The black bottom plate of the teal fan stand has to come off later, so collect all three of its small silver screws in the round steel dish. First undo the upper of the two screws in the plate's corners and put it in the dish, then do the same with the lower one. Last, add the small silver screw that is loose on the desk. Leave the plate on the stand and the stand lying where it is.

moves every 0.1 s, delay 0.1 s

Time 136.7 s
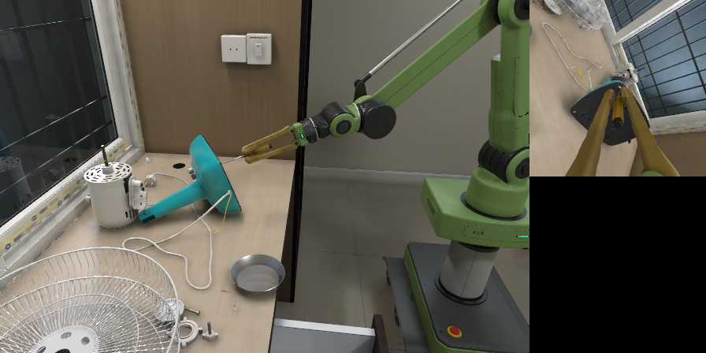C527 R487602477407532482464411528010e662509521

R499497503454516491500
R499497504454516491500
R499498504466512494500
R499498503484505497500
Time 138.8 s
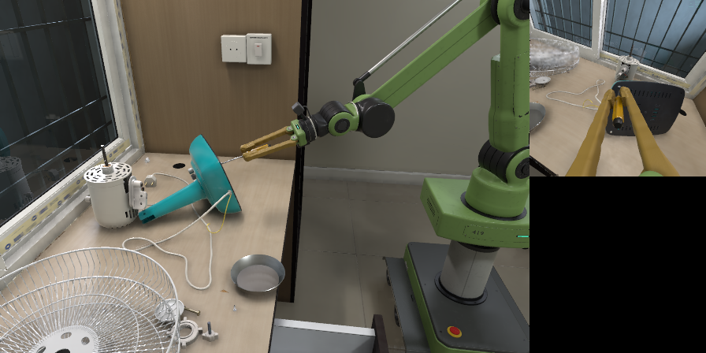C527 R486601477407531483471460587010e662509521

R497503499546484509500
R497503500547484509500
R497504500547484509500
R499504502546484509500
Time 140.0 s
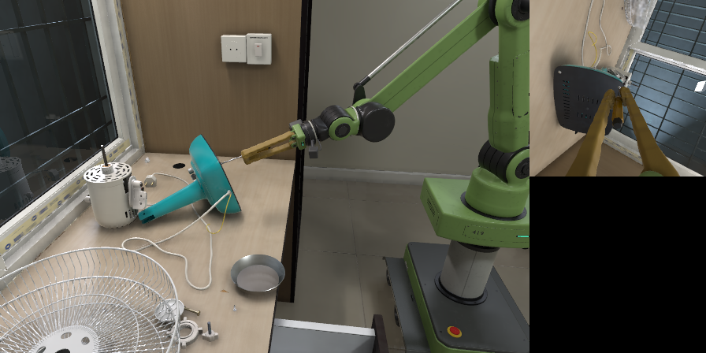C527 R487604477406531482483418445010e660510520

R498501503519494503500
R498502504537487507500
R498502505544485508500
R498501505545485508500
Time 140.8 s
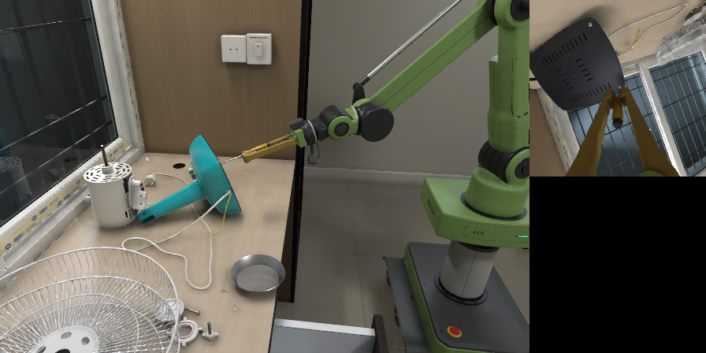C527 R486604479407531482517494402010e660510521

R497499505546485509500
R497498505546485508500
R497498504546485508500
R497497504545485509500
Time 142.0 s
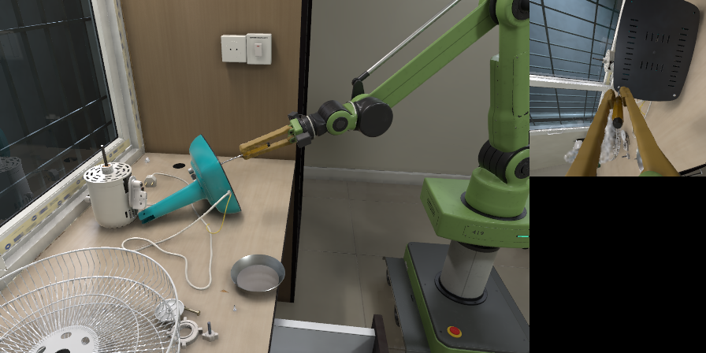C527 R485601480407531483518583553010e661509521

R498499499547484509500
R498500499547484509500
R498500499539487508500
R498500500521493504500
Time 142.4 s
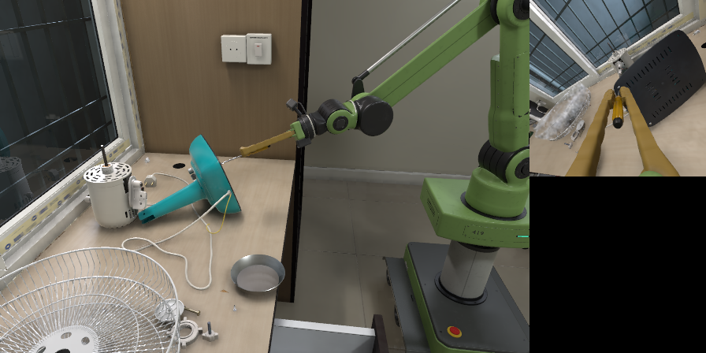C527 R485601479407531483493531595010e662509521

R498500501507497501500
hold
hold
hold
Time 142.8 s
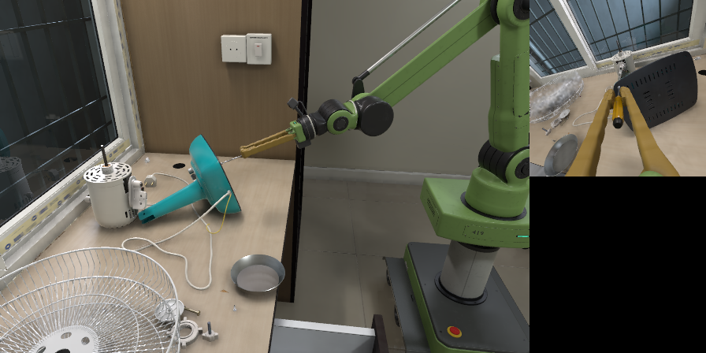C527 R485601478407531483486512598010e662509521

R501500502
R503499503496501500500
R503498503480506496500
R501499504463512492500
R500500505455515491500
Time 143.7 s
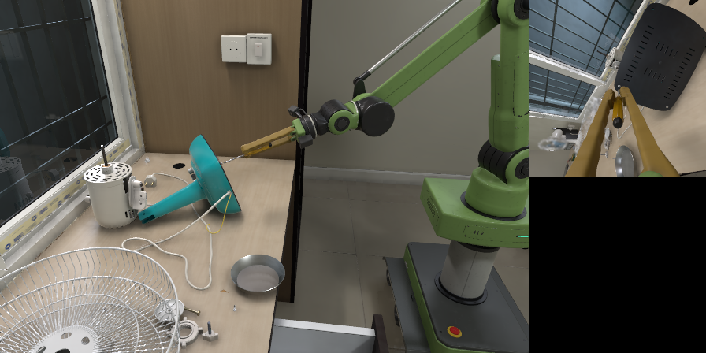C527 R486601479407531483515579560010e662509521

R500502504454515491500
R500502503455515491500
R501502503455515491500
R501503502455515491500
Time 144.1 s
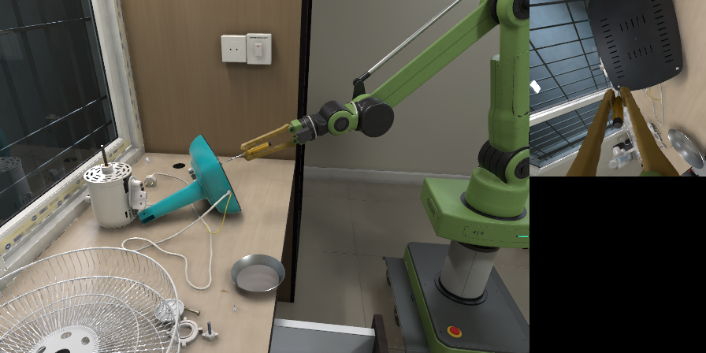C527 R486602480407531482533594493010e662509521

R501503502455515491500
R501502501455515491500
R501502500455515491500
R501502500455515491500
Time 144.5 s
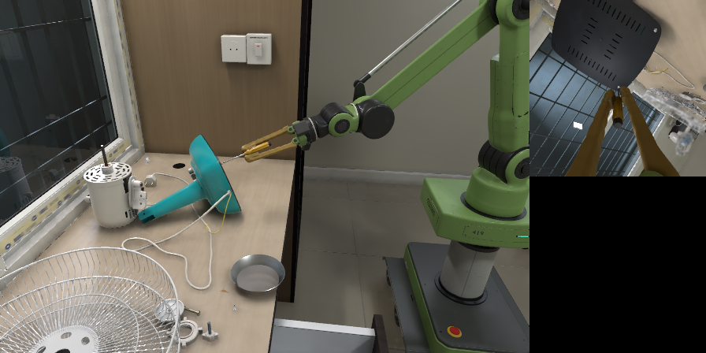C527 R487603480407531483534563430010e662509521

R501501500454515491500
R501500499455514491500
R500500499456514491500
R500500499457514491500
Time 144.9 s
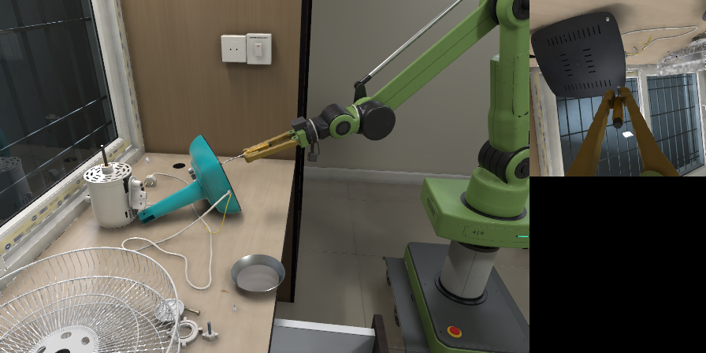C527 R487604479407531482519502402010e662509521

R500499499457514492500
R501499499456515492500
R500499499455515491500
R500498499455515491500
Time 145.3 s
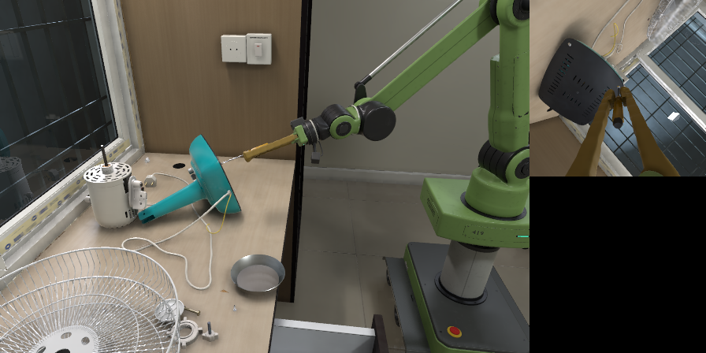C527 R488604478407531483496442419010e661509521

R500497500455515491500
R500497500455515491500
R499497501454515491500
R499497501455515492500
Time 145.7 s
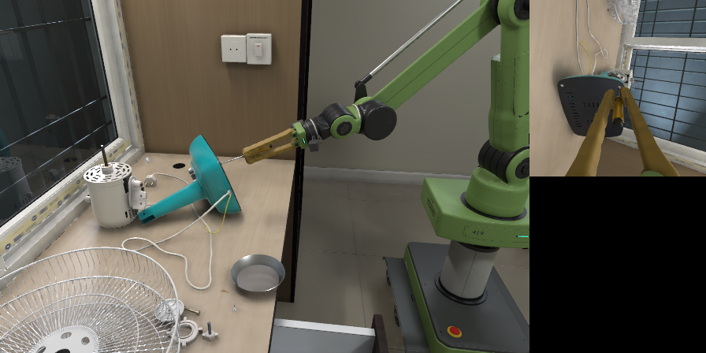C527 R488603477407532483473407475010e662509520

R499496502455515492500
R499497502455515491500
R499497503454515491500
R499497503454515491500
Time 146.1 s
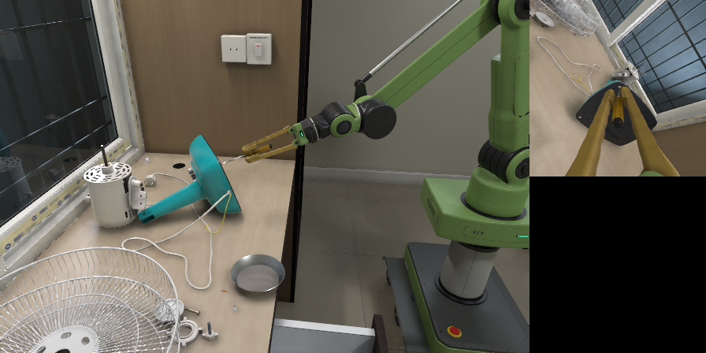C527 R487602477407531483464417543010e662509520

R499497503456514492500
R499498503472509495500
R499499503489504498500
hold
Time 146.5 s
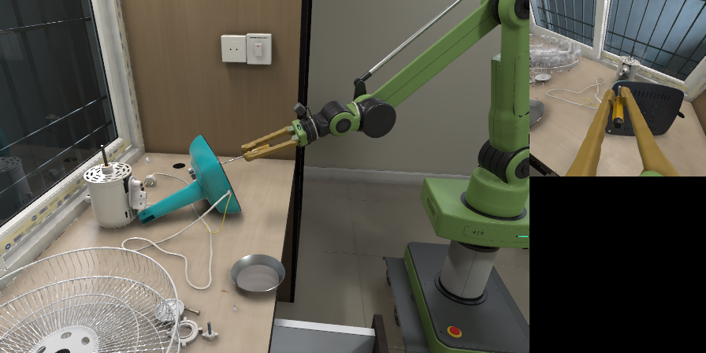C527 R487601477407531482470459586010e662509521

hold
hold
R499500502
R497500503
R496501503
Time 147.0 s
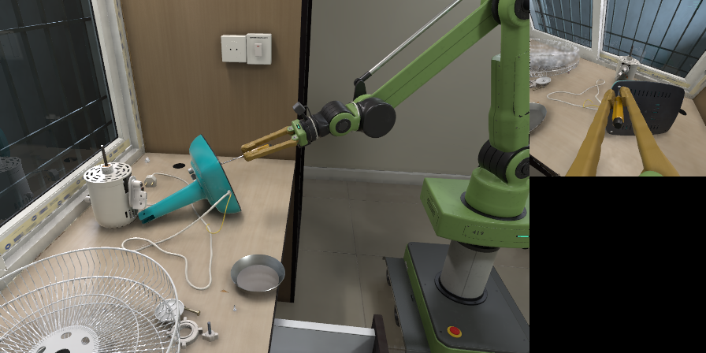C527 R487601477406531483471461587010e662509521

R497501502
R498500502
R497500502
hold
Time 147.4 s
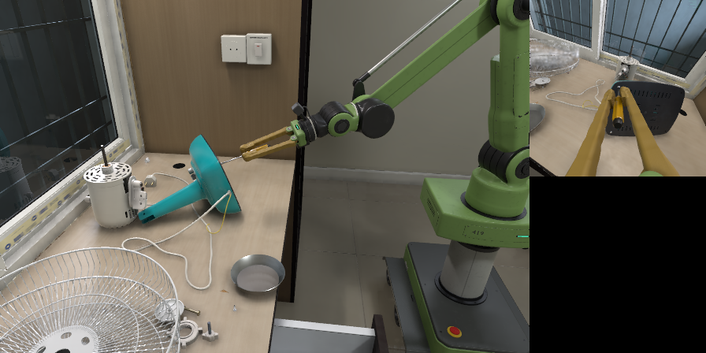C527 R486601477406531483471461587010e662509521

hold
hold
R498502500519493503500
R499502499538487507500
R499503499546484509500
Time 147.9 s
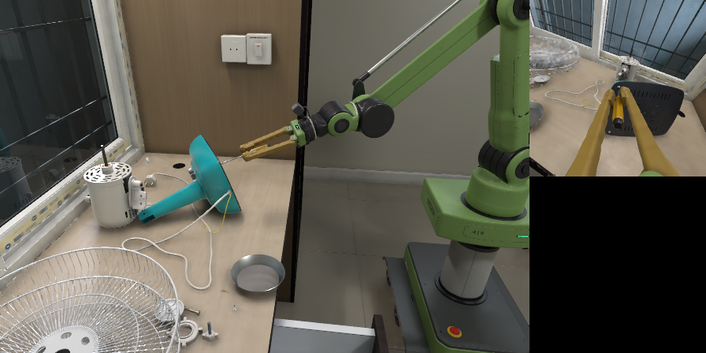C527 R486601477407531482469452582010e661509521

R499503500547484509500
R499503501547484509500
R499504502546484509500
R498504502545485508500
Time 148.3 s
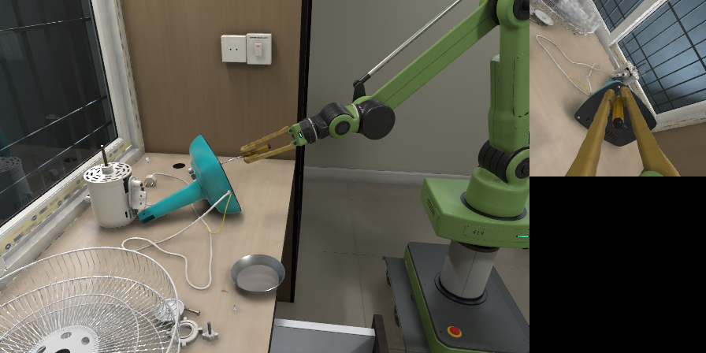C527 R486602477406531483465410526010e661509520

R498503503545485508500
R498503503545485508500
R498503503534488506500
hold
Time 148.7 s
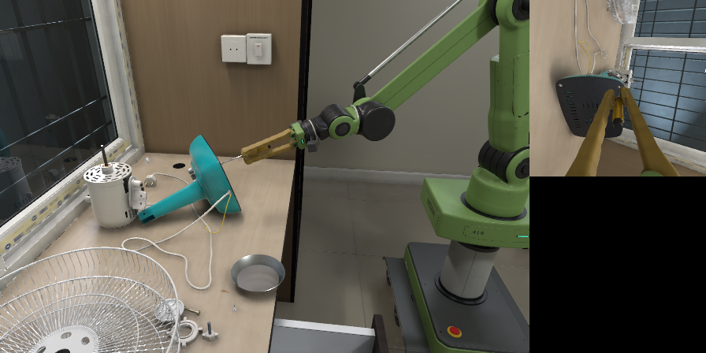C527 R487603477407531482479411459010e661509520

R498501502505498500500
hold
hold
R497501501
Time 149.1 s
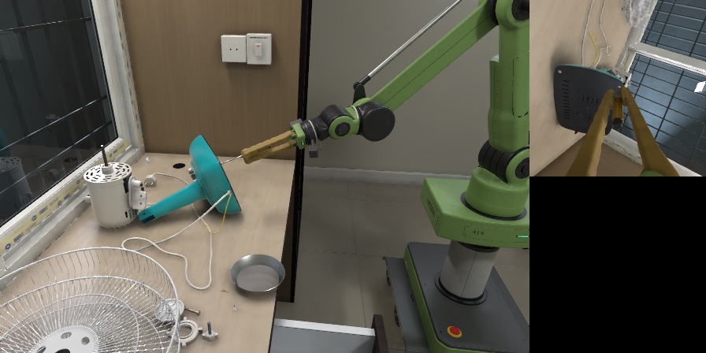C527 R487604477407531482483418445010e661509520

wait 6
R497501503518494503500
R497502504537488507500
R497502504545485508500
R497502505545485508500
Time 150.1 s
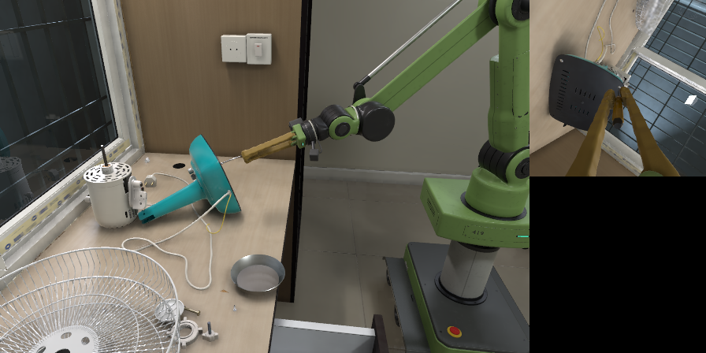C527 R487604478406531482492434425010e660509520

R496501505546485508500
R496500505546485509500
R496500505546485509500
R496500505545485508500
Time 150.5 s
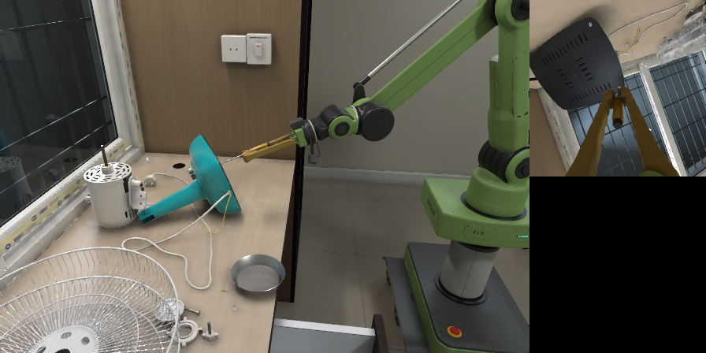C527 R487604479406531483516494402010e660509521

R496499504545485508500
R496498504546485508500
R495498504546485509500
R495498503546484509500
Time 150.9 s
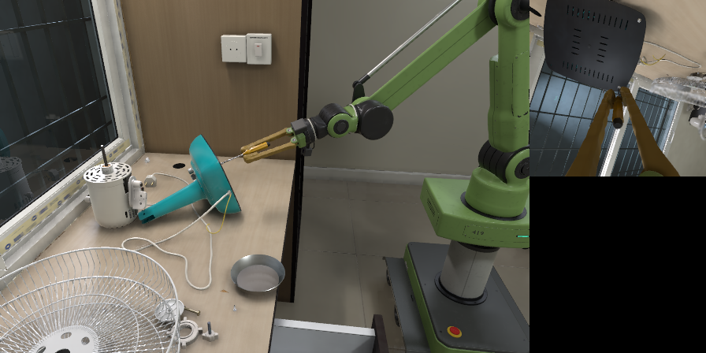C527 R486603480407531482533556424010e661509521

R496498503546484509500
R496498502546485509500
R496498502546485510500
R496497501547484510500
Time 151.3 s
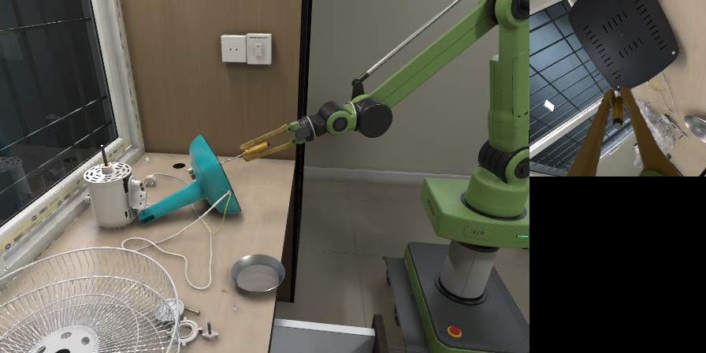C527 R486602480407531482534592483010e661509521

R496497501548484509500
R496498500548484509500
R497499499547484510500
R497499499547484510500
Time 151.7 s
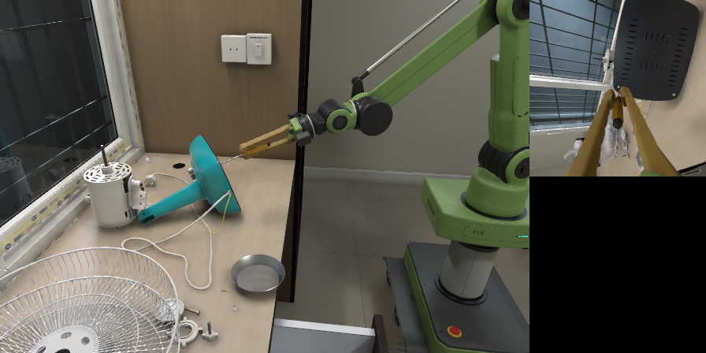C527 R485601480407532482518583553010e662509521

R497499499548484510500
R497500499548484510500
R498500499539487508500
R497500500521492504500
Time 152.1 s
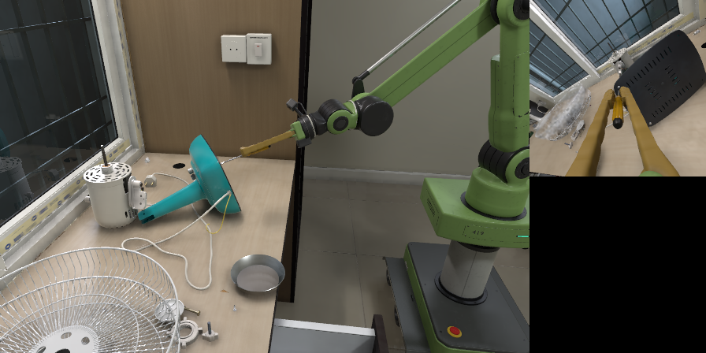C527 R485601478407531483493531595010e662509521

R497500501507497501500
hold
hold
hold
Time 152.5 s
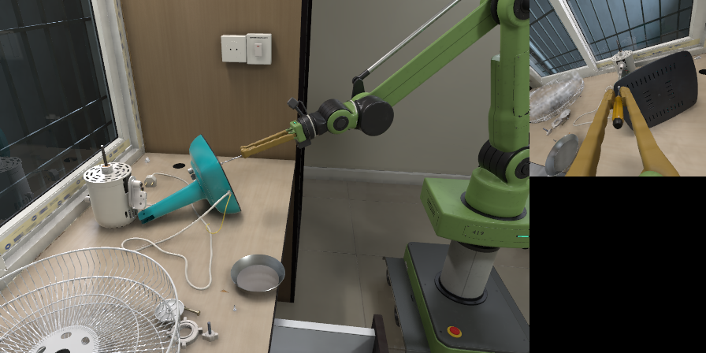C527 R486600478407532483486513598010e662509521

R500500502
R502499503497501500500
R503499503482506497500
R502499503465511493500
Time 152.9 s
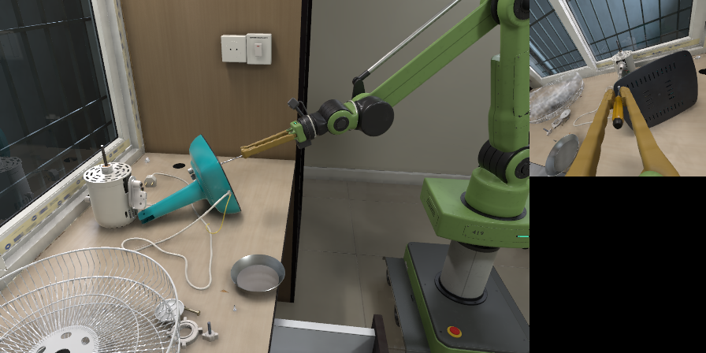C527 R486600478407531483486514598010e662509521

R500500504456514491500
R500500505454515491500
R500501505453516490500
R500501505452516490500
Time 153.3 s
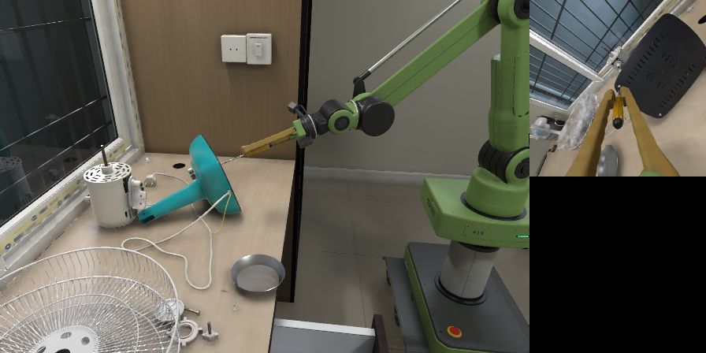C527 R486601479407531482508566575010e663509521

R500501505453516491500
R500502504454516491500
R501502503454515491500
R501502503455515491500
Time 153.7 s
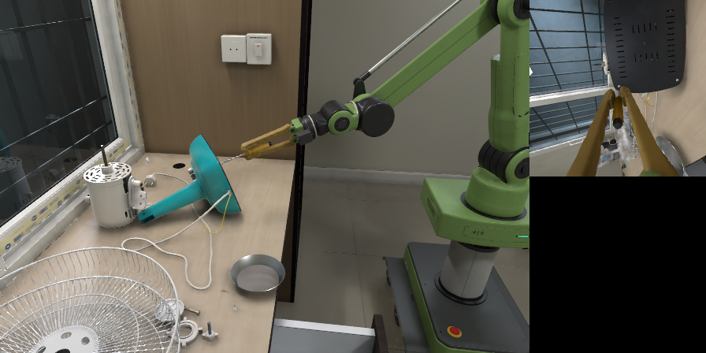C527 R486601480406531483529595512010e662509521

R501502503455515491500
R500503502455515491500
R501502501454515491500
R501502500455514491500
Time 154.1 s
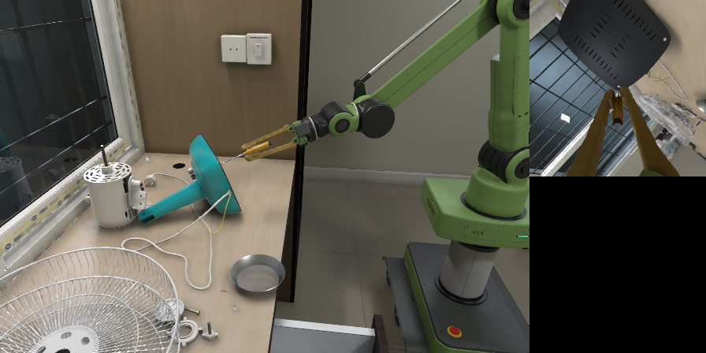C527 R487602480406531483535576445010e662509521

R501502500455514491500
R500502500455515491500
R501500500455515491500
R501500500456514491500
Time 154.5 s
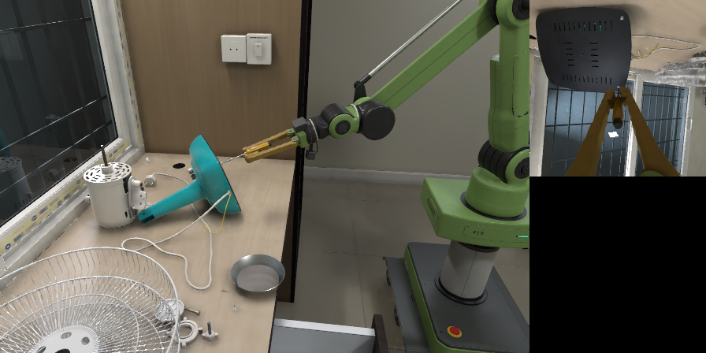C527 R487603479407531483524520405010e662509521

R501500499456514491500
R500500499456514491500
R500499499457514492500
R500498500457514492500
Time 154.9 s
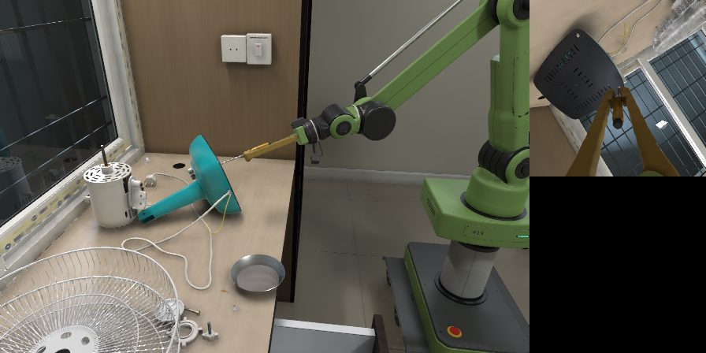C527 R488604478407532482503457410010e662509521

R500498499457514491500
R500498500456515491500
R500498500455515491500
R499497500455515491500
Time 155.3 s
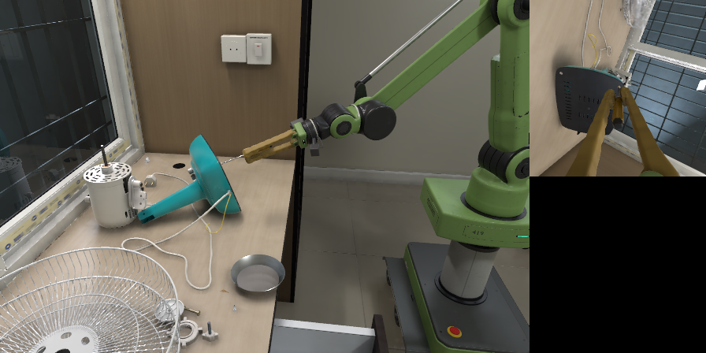C527 R488603477407532482479413455010e662509521

R499497501455515491500
R499497501455515491500
R499496502454515492500
R499496502454515492500
